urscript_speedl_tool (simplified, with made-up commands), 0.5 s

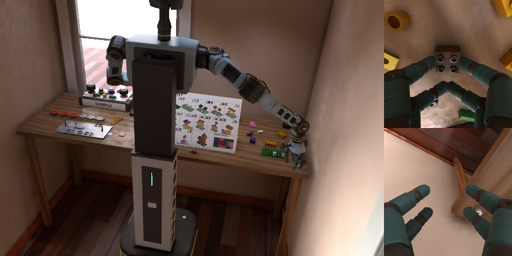R 547 1002 1412, 7 100 1, -27 1 96, 46, tips 18 -31 131, 19 31 131, -19 31 131, -19 -31 131. L -166 1081 2020, -10 99 11, -70 0 -71, 25, tips 19 19 130, 19 -21 131, -19 -6 125, -19 4 125. Base. Camera 1904, 2 50 86, 100 -5 0

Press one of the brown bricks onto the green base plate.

right: speedl(in_tool([0.023, 0.062, -0.032, -0.01, 0.02, 0.00]), a=5)
right: rq_move(149)
right: set_thumb([0.000, 0.000, 0.000])
right: set_index([0.000, 0.000, 0.000])
right: set_middle([0.000, 0.000, 0.000])
right: set_ring([0.000, 0.000, 0.000])
left: speedl(in_tool([-0.009, -0.001, -0.058, 0.00, 0.00, 0.00]), a=5)
left: rq_move(233)
left: set_thumb([0.000, -0.005, -0.003])
left: set_index([0.000, 0.005, -0.009])
left: set_middle([0.000, 0.004, -0.002])
left: set_ring([0.000, -0.002, 0.000])
set_base([0.000, 0.000, 0.000])
